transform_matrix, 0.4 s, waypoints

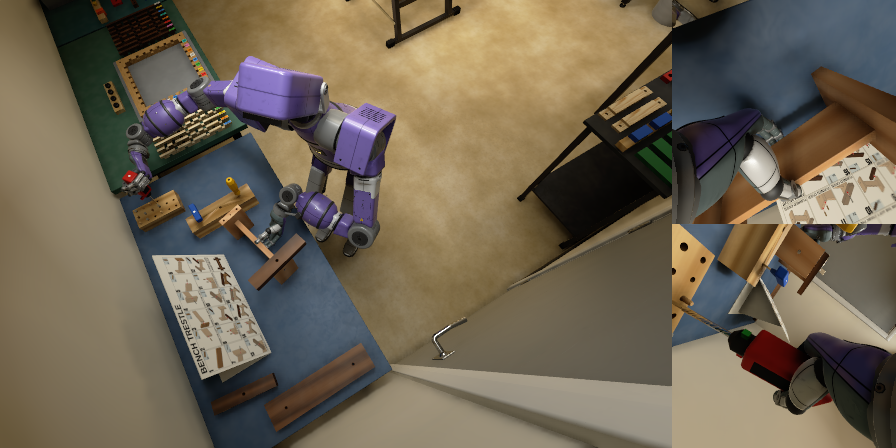R 497 -522 1034, 100 -1 -1, 1 100 1, 7, tips 14 32 123, 21 58 124, 4 50 123, -12 52 121. L 412 -47 891, 97 -25 -1, 0 -2 100, 63, tips 14 -9 124, 21 -87 125, 4 -88 125, -13 -88 122. Base. Camera 585 457 2111, -29 -23 -93, -50 87 -6
right matrix: -0.007 0.008 1.000 0.497 0.008 1.000 -0.008 -0.522 -1.000 0.008 -0.007 1.034; gripper: 0.007; thumb: 0.014 0.032 0.123; index: 0.021 0.058 0.124; middle: 0.004 0.050 0.123; ring: -0.012 0.052 0.121
left matrix: 0.251 0.001 0.968 0.412 0.968 -0.016 -0.251 -0.047 0.015 1.000 -0.005 0.891; gripper: 0.063; thumb: 0.014 -0.009 0.124; index: 0.021 -0.087 0.125; middle: 0.004 -0.088 0.125; ring: -0.013 -0.088 0.122
base: 0.000 0.000 0.000

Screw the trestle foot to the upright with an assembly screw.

right matrix: 0.000 0.000 1.000 0.496 0.007 1.000 0.000 -0.522 -1.000 0.007 0.000 1.053; gripper: 0.000; thumb: 0.016 0.046 0.119; index: 0.020 0.048 0.121; ring: -0.012 0.049 0.120
left matrix: 0.251 0.000 0.968 0.411 0.968 -0.012 -0.250 -0.047 0.012 1.000 -0.003 0.892; gripper: 0.049; thumb: 0.016 -0.057 0.109; index: 0.021 -0.056 0.121; middle: 0.004 -0.070 0.122; ring: -0.013 -0.079 0.121
base: -0.001 0.000 0.000
